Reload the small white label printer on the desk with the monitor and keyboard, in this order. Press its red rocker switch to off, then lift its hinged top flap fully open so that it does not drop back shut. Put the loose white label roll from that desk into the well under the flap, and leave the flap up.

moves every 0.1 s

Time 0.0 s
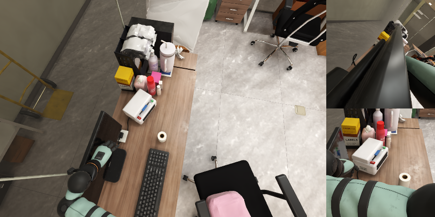C569 R427706267500600500520500598096t515488623i526605624m505606625r484606622l460602603e477647195

hold
R504499501501499500500
R510497504502498501500
R521493509504497501500
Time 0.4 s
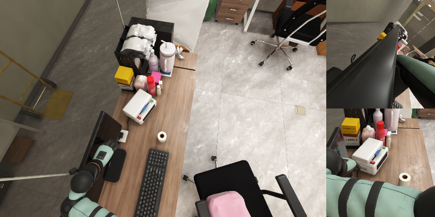C569 R430705268499600502518498598096t515488623i526605624m505606625r484606622l460602603e479647195

R532490515507495501500
R540488519509494501500
R543487520510495500500
R543486523510496499500
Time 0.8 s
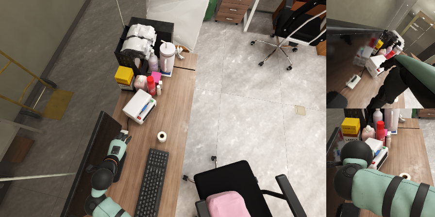C569 R447699277499599515510485598096t515488623i526605624m505606625r484606622l460602603e495648187

R542487525509497499500
R541488526509499498500
R540488527510500498500
R539489530511499498500
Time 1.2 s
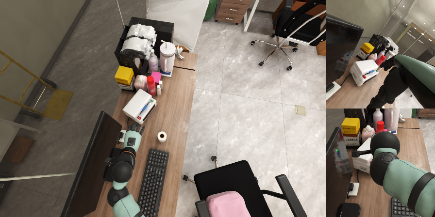C569 R465693289501596528507472596096t515488623i526605624m505606625r484606622l460602603e500647179

R539490532510499498500
R535491533509499499500
R531492533509498499500
R524495527508498499500
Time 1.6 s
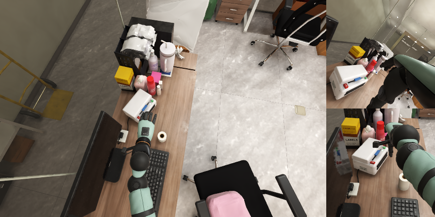C569 R480689304502591540504460591096t515488623i526605624m505606625r484606622l460602603e495648177

R516497519506498500500
R508499510
hold
hold
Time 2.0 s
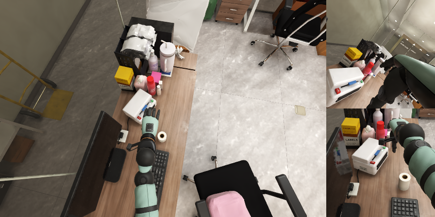C569 R482689308501590544502456590096t515488623i526605624m505606625r484606622l460602603e494648179

R500500500
Rt504500500i500503499m500499500r500499500l500499500
Rt519512501m500485501r501490501l502489505
Rt517522502m500482501r502482503l503486506
Rt511539502m500485502r502482502l503486505
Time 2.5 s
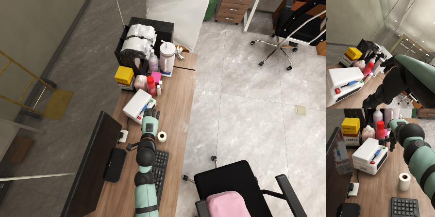C569 R482689308501590544503456590088t530498625i526608623m505594626r485597623l462593607e494648179

Rt501540498m500483499r502483501l503485504
Rt500542491m500483498r502483499l503485503
Rt500540484m500483497r502483498l503485502
Rt501536478m500484495r501483497l503485500
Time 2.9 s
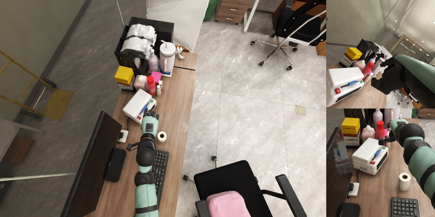C569 R482689308501590544503456590028t532548618i526608623m505574625r487575623l466575612e494648179

Rt500531475m500484494r501484496l503485499
Rt500522479m500485493r501484495l503485498
Rm500486492r501485494l503486497
Rm500486491r501485493l503486496
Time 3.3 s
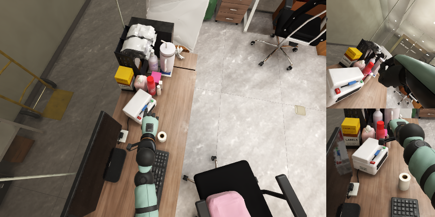C569 R482689308501590544503456590000t532580593i526608623m505555617r488555618l470556610e494648179

Rm500487491r501486492l503486495
Rm500488490r501487491l503487494
R500502500m500489489r501488490l503487493
R500507500m500490489r501489489l502488492e500507500
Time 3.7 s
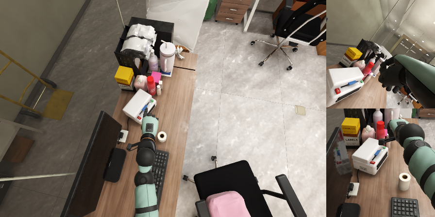C569 R482689308501590544503456590000t532581592i526609623m505539604r490538607l473539603e494648179

R500513500t499500500m500491488r501490489l502490492e500514500
R500519500t499500500m500492488r501491488l501494494e500519500
R500523500t500501500m500493488r500492488l501496495e500520500
R500525500t500500499m500496490r500494489l500497496e500520500
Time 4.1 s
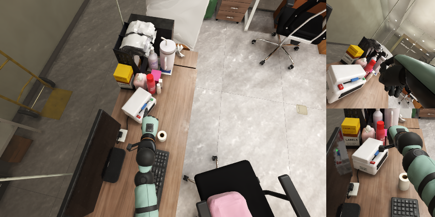C569 R482690308501590544503456590000t531581592i526609623m505529589r491526592l475529594e494648179

R500522500m500499493r500497491l500498496e500520500
R500520500m500501495r500499493l500498496e500520500
R500519500t500501499m500502495r500501495l500499496e500520500
R500520500m500502495r500501495l500499496e500520500
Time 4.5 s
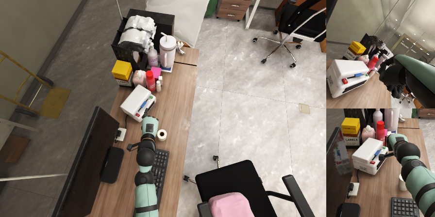C569 R482691308501590544503456590000t531580592i526609623m505528581r491523582l476527589e494648179

R500520500m500502495r500501495l500499496e500520500
R500520500m500502495r500501495l500499496e500520500
R500519500m500502496r500502495l500499496e500520500
R500519500m500503496r500502496l500499496e500520500
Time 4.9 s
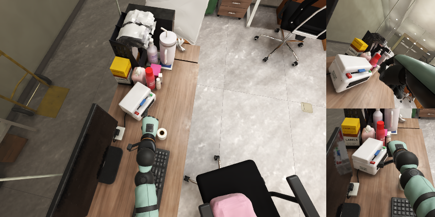C569 R482691308501590544503456590000t531581592i526609623m505531574r490524575l476525584e494648179

R500519500m500503496r500502496l500500496e500520500
R500520500m500503496r500502496l500500496e500520500
R500519500m500503496r500502496l500500496e500520500
R500514500m500503496r500502496l500500495e500520500
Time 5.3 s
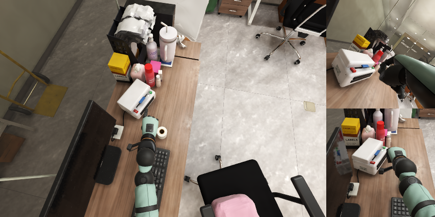C569 R482690308501590544503456590000t531581592i526609623m505535569r490527570l476525579e494648179

R500508500m500503496r500503496l500500496e500514499
Rm500503497r500503496l500500496
Rm500503497r500503496l500501496
Rr500503496l500501496
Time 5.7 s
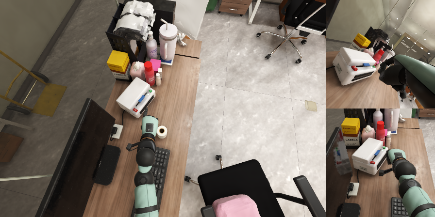C569 R482689308501590544503456590000t531581592i526609623m505539565r490531565l476525573e494648179

Rr500503497l500501496
Rr500503497l500501496
R499501501500499500500r500504497l500501496
R497504503500497500500r500504497l500501496
R494507506500493500500l500502496
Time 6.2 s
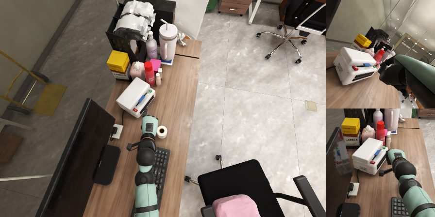C569 R482690308500590544501456590000t531581592i526609623m505540564r489536560l475527567e493648180

R489512509500488500500l500502496
R486516510500484500500l500502497
R484517512500482500500l499502497
R485518512500483500500l499502497
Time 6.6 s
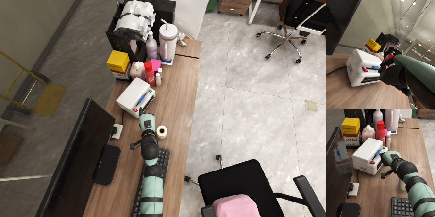C569 R476696313491590543481456588000t531581592i526609623m505540564r489538559l475529562e492648187

R486519510500485500500l499502497
R490520507500488501500l499502497
R495522504500493501500l499503497
R499521501l499503497
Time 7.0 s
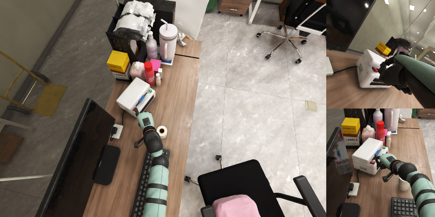C569 R471705316484590541466456583000t531581592i526609623m505540564r489538559l474532558e493648196

R500517498l499503497
R501512498l499503498
R501509498
R501508497i500497501l500501499
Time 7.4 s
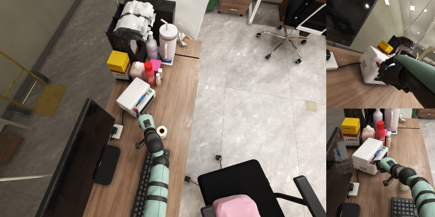C569 R471710316483590541466455583000t531581591i526610623m505540564r489538559l473536555e493648198

Ri500495502
Ri499492503
Ri499488504
Ri499486505
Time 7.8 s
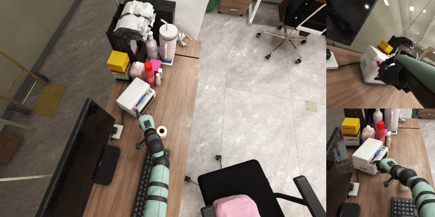C569 R471710316483589542466455582000t531581591i526610623m505540564r489538559l473536554e493648197

R500501499i499488504
R501496500499499499500i499491503
R504493504500498500500i499491503
R510493510501497501500i500496501
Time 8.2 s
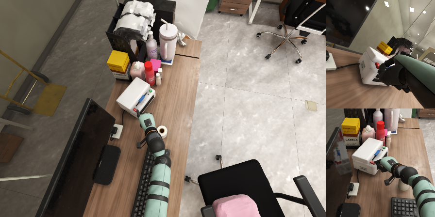C569 R472708317481589542465454581000t531579593i526602626m505540564r489538559l473536554e493648198

R516495517503495501500i500503499
R521500522505494502500i501506498
R521505524505494502500i501506498
R517508523504495502500
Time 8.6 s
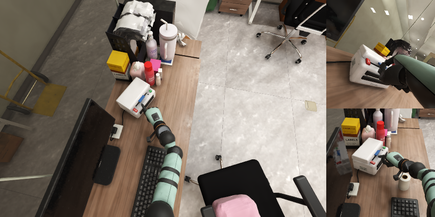C569 R480709327475585546459447575000t531581592i526607624m505540564r489538559l473536554e499645212

R512509520503496502500i500502499
R509509516502497502500
R504508513501498501500
R498505509
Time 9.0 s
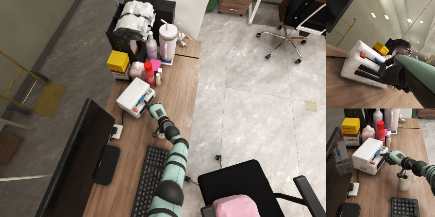C569 R483712333471583548458444571000t531581592i526607624m505540564r489538559l473536554e506638229

R495503506500500500500
R495502504
R496499503
R496496501
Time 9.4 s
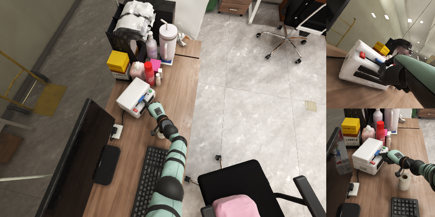C569 R481712335472583548458444572000t531580592i526605624m505540564r489538559l473536554e506637232

R496492501i501505498
R496486503i501507497
R494482504i501507497
R492479506501501500500i501507497
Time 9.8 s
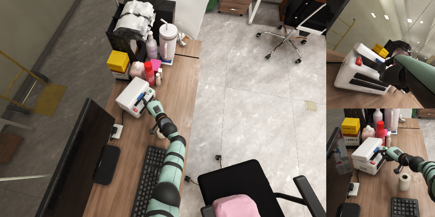C569 R480706336472583548458444572000t531580592i526606624m505540564r489538559l473536554e504639227

R489477506500503500500i501507497
R485474507500506500500
R480474508501507500500i501507497
R477475510501508500500i501507496
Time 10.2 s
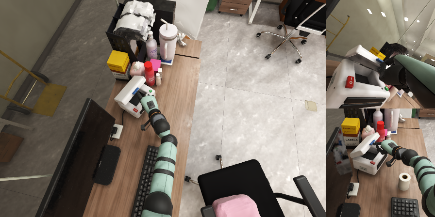C569 R473695339476583550464444575000t531581591i526611622m505540564r489538559l473536554e498643219

R476478511501508501500
R474481512501508501500i500503498
R475484513501508500500
R475487513501507500500
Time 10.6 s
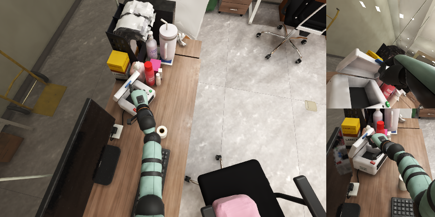C569 R462688345482582553474443578000t531581591i526610623m505540564r489538559l473536554e492644217

R478490512501506500500
R480494510501505500500i501506497
R483497508501504500500i501507497
R487498507
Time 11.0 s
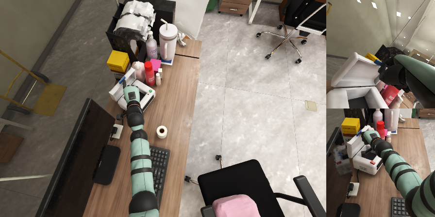C569 R454685349485582556480443579000t531581591i527613621m505540564r489538559l473536554e487643220

R492499506
Ri500499500
R500499500i500496501
R505498496499500499500i499494502
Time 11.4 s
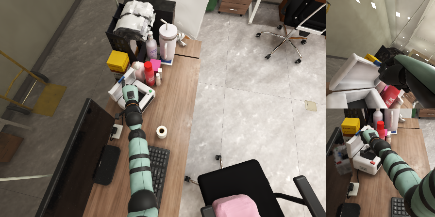C569 R453685350485582556480442579000t531581592i526608623m505540564r489538559l473536554e486643221

R510499492498501499500i500498501
R518499487497502499500
R520498485496502499500i500502499
R518498486496502499500i500502499
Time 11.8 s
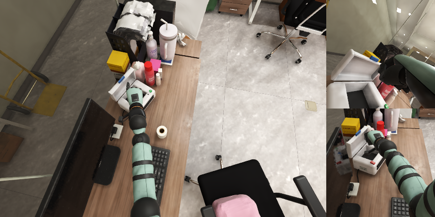C569 R461684344488584552482446582000t531581592i526607624m505540564r489538559l473536554e488644216

R512498491
R505499496
hold
hold
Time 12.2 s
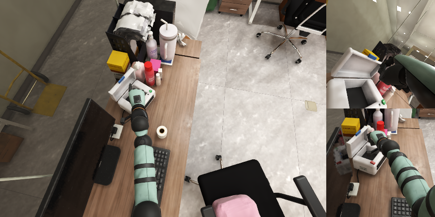C569 R463683342489585552482447583000t531580592i526607624m505540564r489538559l473536554e489645213

R505501494498501500500t494469525i497474502m500503533r501500531l501497523
R511501485497502499500t489439532i498477502m500543562r498536561l497517549
R520502473496504499500t486433528i499484500m500547556r497550558l492545553
R526503465494505500500t488450511i500503498m500546528r496551532l490552533
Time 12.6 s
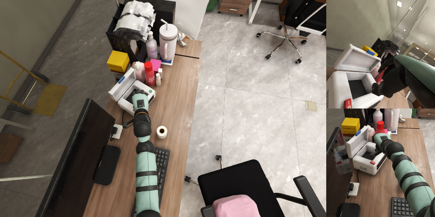C569 R469684334491588547485452586043t520523624i524585626m505577624r487573620l469562609e490647206

R530507461493505500500t493469501i501509499m500523504r498524506l491543506
R530511461493505499500t497480500i501511500m500516501r498518500l495522496
R530513461493505499500t499484500i501509501m500514501r499516500
R530514461492505499500t499487499i501510500m500513500l498508496
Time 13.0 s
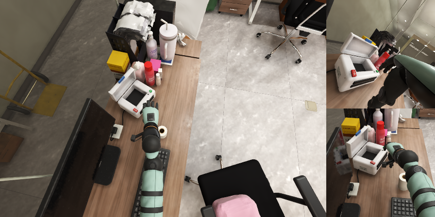C569 R483689316496592538492462592088t515495625i525598626m505598626r485598622l462593607e492648191

R530514461492505499500t500490498m500510499r499511500l498508496
R529514462493505499500i501506498
R529514463493505499500i500503499l499506497
R527513466493505499500t500499500l499505498
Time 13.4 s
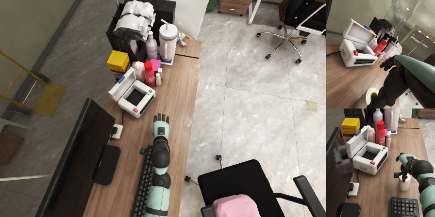C569 R496695299499596528499472596096t515488623i526605624m505606625r484606622l461599605e490648178

R520509475495503500500
R512506484497502500500
R506502493
hold
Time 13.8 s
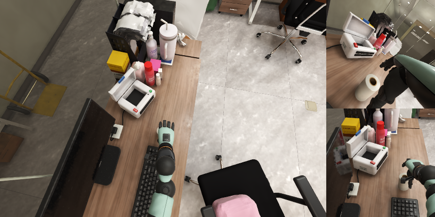C569 R501697292500597525501475597096t515488623i526605624m505606625r484606622l460602603e488647173

hold
hold
R499504505t500502500i500496501m500497500r500498500l500499501
R498509510t500505501i499492501m500494500r500495500l501496502
